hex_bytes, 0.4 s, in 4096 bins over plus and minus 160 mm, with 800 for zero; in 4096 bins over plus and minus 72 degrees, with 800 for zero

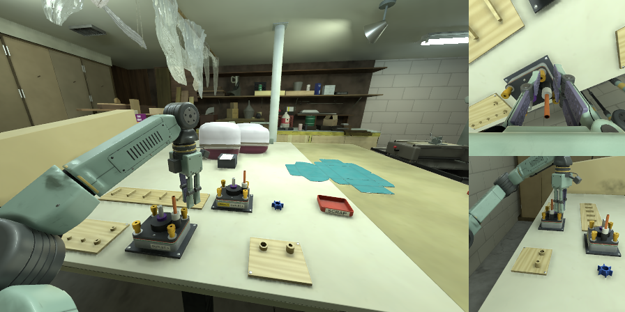R -138 259 425, 1 100 0, 80 -1 -60, 24. Base. Camera 375, 0 28 96, 100 0 0

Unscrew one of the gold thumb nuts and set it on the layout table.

7EA7918117FE7F4871CD6800800800
